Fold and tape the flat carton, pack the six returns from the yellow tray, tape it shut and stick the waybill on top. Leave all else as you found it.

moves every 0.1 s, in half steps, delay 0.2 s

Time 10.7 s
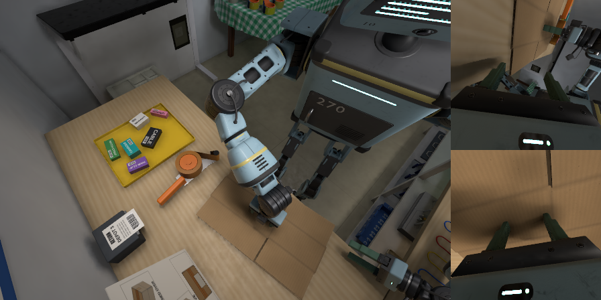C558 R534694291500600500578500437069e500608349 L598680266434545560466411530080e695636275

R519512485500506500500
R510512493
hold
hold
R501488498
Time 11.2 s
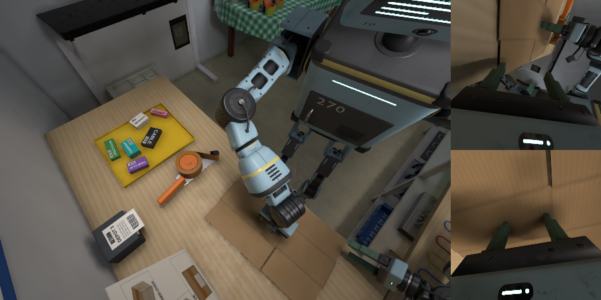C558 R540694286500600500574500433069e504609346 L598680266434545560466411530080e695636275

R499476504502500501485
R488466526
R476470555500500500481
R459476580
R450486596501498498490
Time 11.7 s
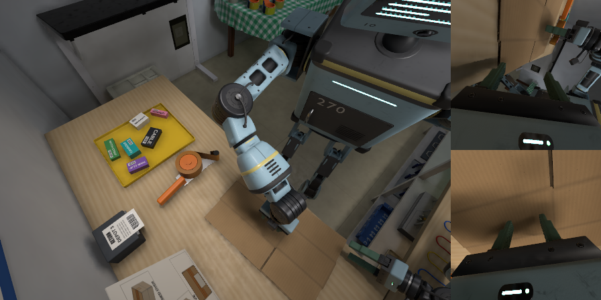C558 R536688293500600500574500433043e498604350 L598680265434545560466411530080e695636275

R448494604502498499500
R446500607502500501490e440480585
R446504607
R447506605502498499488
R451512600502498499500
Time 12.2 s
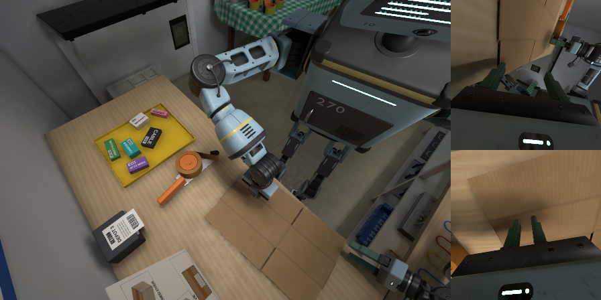C558 R523686319500600500575500433023e480598373 L598680265434545560466411530080e695636275

R457514585500500500490
R469516564e480502563
R480516542502500501500e490498537
R490510520e496502515
hold
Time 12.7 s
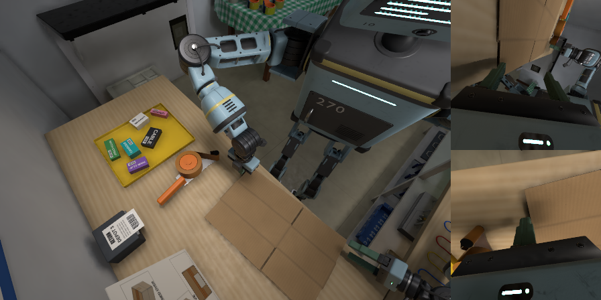C558 R513690339500600500575500434000e473598394 L598680266434545560466411530080e695636275

hold
hold
R500502500
R500506500 L499504504
R502508501 L498508506500498500500
R502508501 L500510508
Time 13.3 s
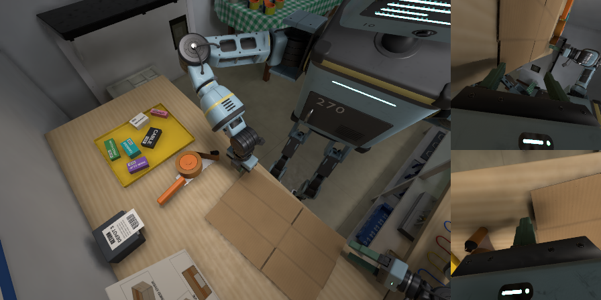C558 R512691340500600500575500434000e473599394 L598680266434545560466411530080e695636275

R502508501 L500508508502498501500
R500510500 L500508506
R500512500e499514502 L499510502
R500512500500498500500e498520506 L498512499
R500512500e498520506 L499512502
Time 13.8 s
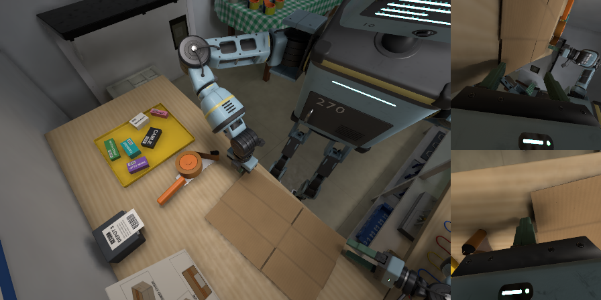C558 R513693340500600501575501434000e473601393 L598683267433545559466411529080e695637276

R499512502e499516504 L500514500
R500510500 L500512500
R500512500 L500512500
R500512500 L500512500
R500512500 L500512500
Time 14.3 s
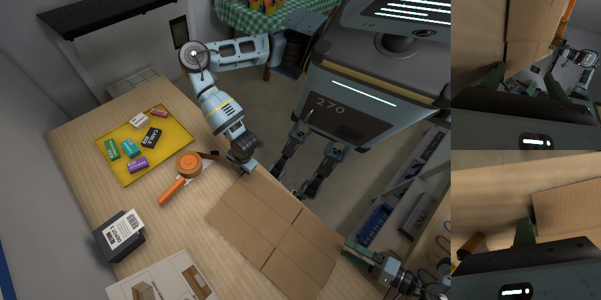C558 R513696340500600501575501434000e472605394 L597686267433545559466411529080e695639276

R500498500 L500500500
hold
hold
R500500500
hold
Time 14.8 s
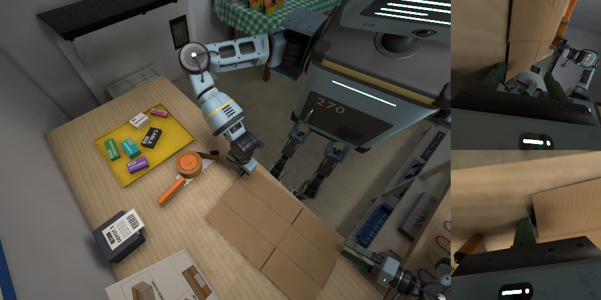C558 R513697340500600501576501434000e472605394 L597687267433545559466411529080e694639276

hold
hold
R500504500 L499500502
R500508500498502499500
R500510500
R500500500500500500500
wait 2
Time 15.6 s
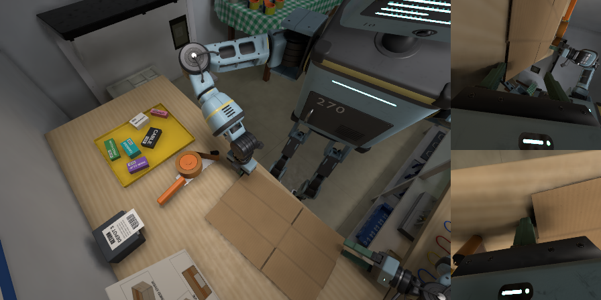C558 R513698340500600500575500434000e472606394 L597687268433545559466411529080e694639276

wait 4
R501498498
R504496495
R507496491
R509498492
R509500492
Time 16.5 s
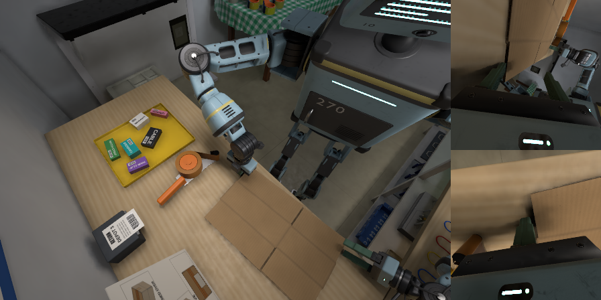C558 R513697339500600500575500434000e473606393 L597687267433545559466411529080e694639276

R509500492
R509500492
R509500492
R509500492
R509500492
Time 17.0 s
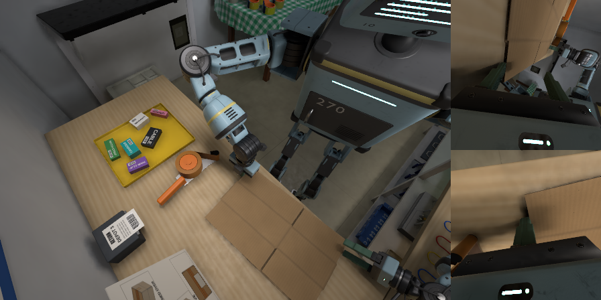C558 R516697337500600500575500434000e473606390 L597687267433545559466411529080e694639276

R500500500500500500500 L500500500
hold
hold
hold
hold
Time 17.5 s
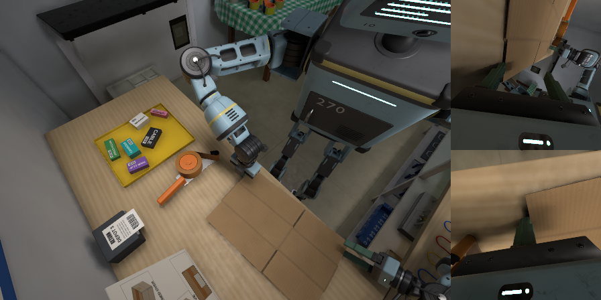C558 R516697337500600500575501434000e474606390 L598686267433545559466411529080e695639276

hold
R500500500499500498500
R505498497 L500502500
R509494496 L500502500498500499500
R510486495499500498500
R509476492497500497500 L498502501
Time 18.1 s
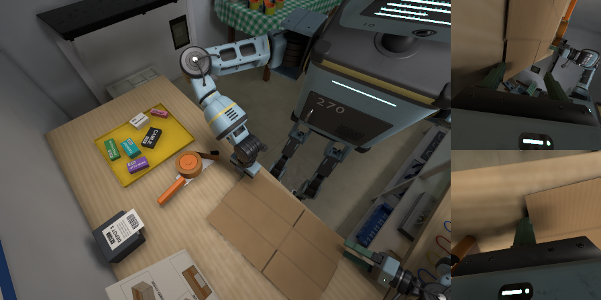C558 R517697337501600500575500434000e474606390 L598687267433545559466411530080e695639276

R507470491495500496500
R509464492495500495500
R512458489492500491500
R515452485489500488500
R520446483485498481500
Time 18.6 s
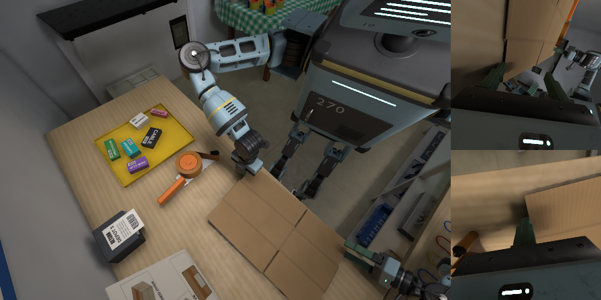C558 R518689336504600497574495433000e473603393 L598687266433547558465412530080e695638276

R523442477478498475514e493486546 L494502507
R526446476473498471513e492492556
R528450475470498466522e493502560
R530458473470498466500
R535464471470498466520
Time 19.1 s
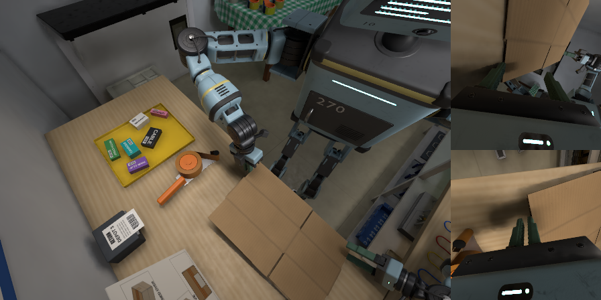C558 R520675333524595479570469436018e471600408 L600687265434549557463413532081e695637276

R529472473471500469500
R528478475471500469513
R530484475472500467500
R530488473472500467512 L497502503
R531494471471500469500 L505498497
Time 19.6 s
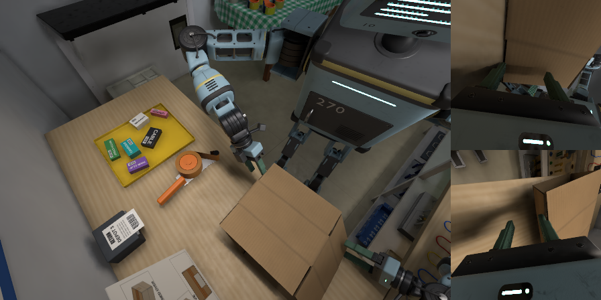C558 R529668326550575457556434450050e470606417 L598687267433546558465411530080e695638276

R534498470473500471513 L513494491
R536502469473500470500 L516490486
R538506467473500470512 L517492484
R538512467475500472500 L517494484
R538514467477500473513 L516494486
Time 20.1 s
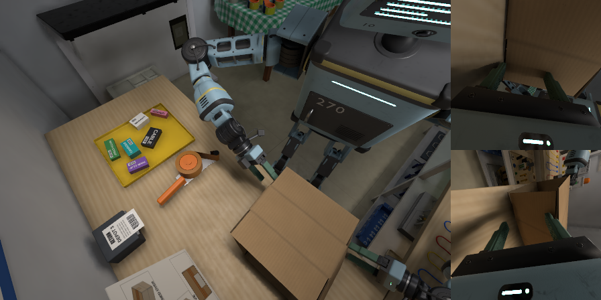C558 R538667318567545441533411470087e472620418 L601685264433546558465411530079e696637276

R538514469479500473500 L514496487
R538514469478500475500 L513498489
R540510468477500477500 L510498493
R540506468478500475500 L505500495
R534502474483500480500 L498500501
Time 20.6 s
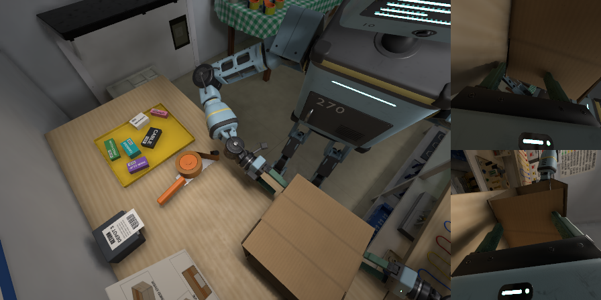C558 R548670308574511434508401493100e482645416 L606684260433545558466411530079e697636276

R526500480489500487500 L490500507
R518498487493498494500 L486502513
R515500490 L486502513
hold
R509498496
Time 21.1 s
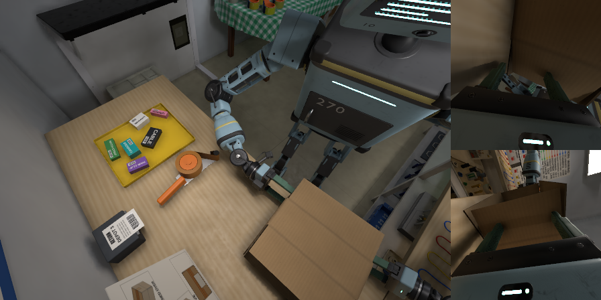C558 R552671305574498433499400501100e490657414 L604684261432545558466411529079e697636276

hold
hold
R504488501502498499500 L490488512498500499489
R499476504505496495500 L484470518498500499477
R490464507510494493500 L478454525499498498500
R480452511516492488500 L473438530501496498488
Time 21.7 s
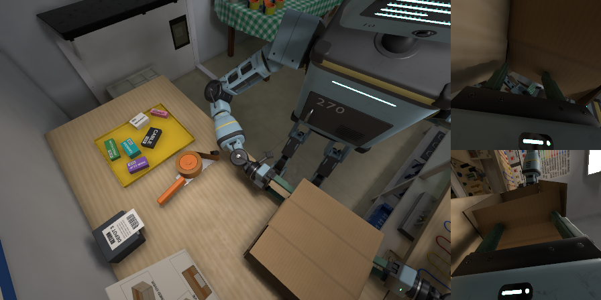C558 R551668305574498433497400499100e489656414 L603681263432545558466411530056e698635276

R471434515522490481500 L465418536500494500500
R464422517529488477500 L461406541500494500489
R459416521535488473500 L458398546500492500500
R452414522539486472500 L453394549499490502489
R450420523542486470500 L448400552499490502500
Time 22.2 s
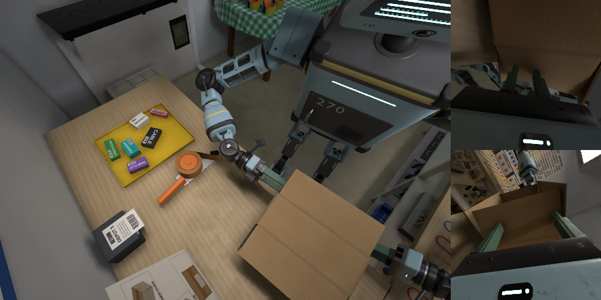C558 R540649310579498439476407472100e480641417 L593657273428546553463411527023e702628276

R445428524544486469500 L445406553500490500490
R445440524544484469500 L443418552500490500500
R442450521546484470500 L442430550499488502494e467480476
R445464519548484472500 L441446548501488502500e463482475
R445474518548484472500 L442458544501490502500e455490475
